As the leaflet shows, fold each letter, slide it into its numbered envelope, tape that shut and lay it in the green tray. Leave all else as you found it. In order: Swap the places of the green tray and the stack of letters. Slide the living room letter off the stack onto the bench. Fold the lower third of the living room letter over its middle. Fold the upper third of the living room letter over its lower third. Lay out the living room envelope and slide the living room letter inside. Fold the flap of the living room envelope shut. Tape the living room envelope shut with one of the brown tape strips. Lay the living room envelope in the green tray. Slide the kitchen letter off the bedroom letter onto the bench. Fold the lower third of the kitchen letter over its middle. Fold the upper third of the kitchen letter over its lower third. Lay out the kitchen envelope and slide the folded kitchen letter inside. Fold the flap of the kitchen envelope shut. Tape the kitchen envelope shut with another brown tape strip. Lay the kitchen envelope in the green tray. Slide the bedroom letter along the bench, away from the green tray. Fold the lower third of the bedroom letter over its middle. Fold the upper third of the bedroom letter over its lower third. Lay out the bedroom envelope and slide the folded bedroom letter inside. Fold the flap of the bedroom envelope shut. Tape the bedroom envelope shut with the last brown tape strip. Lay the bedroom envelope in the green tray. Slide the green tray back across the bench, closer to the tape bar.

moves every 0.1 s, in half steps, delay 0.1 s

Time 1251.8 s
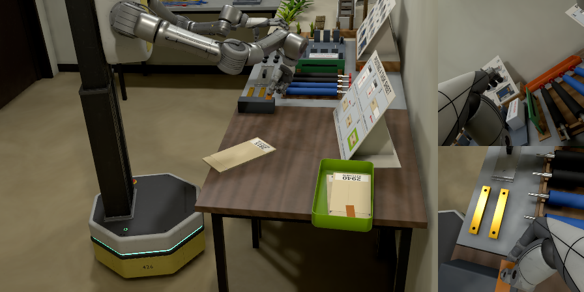C529 R536735767441567455523567571000t516536634i518556636m507548580r489543571e497671713 L544706848547588496412547508104t506539615i525358612m507358612r489357608e431698905

Rt501507499r500500497
Rt501508498m500500497r500500497
Rt501509498i501496499m500500497r500500497
Rt501510497i501495498m500500497r500500497
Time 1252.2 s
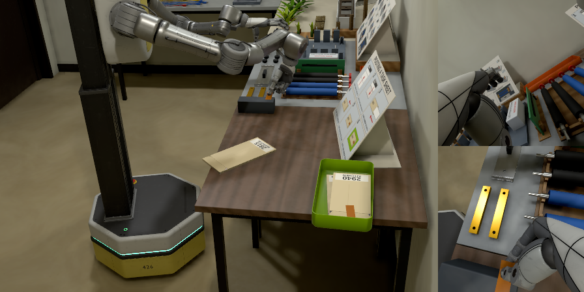C529 R536735767441567455523567571000t516538634i518554634m507548576r489543567e497671713 L544706848547588496412547508104t506539615i525358612m507358612r489357608e431698905

Rt501511497i501494498m500500497r500501497
Rt501512496i501493497m500500497r500501497
Rt501513496i501493497m500500497
Rt501514495i501492496m500500497r500501498
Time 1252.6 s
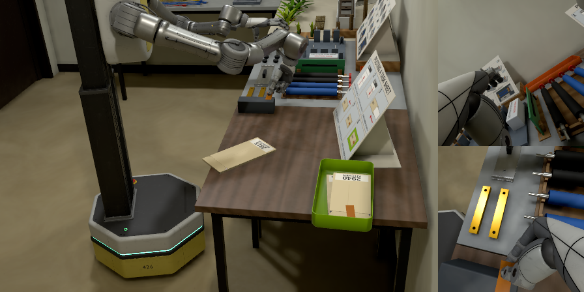C529 R536735767441567455523567571000t517538634i519553634m507548573r489544564e497671713 L544706848547588496412547508104t506539615i525358612m507358612r489357608e432698905

Rt501514495i501492497m500501497r500501498
Rt501514495i501493497
Rt501514495r500501499
R500492504t501514495e506488509
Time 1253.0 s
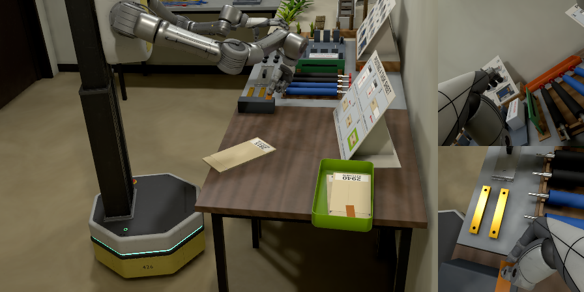C529 R536735767441567455523567571000t517539634i519552633m507548568r489545561e497671713 L544706848547588496412547508104t506539615i525358612m507358612r489357608e432698905

R502478508t501514495
R503466514t501514495
R501462513t501510497i501495498m500500499
R500452512t500505499i500499500
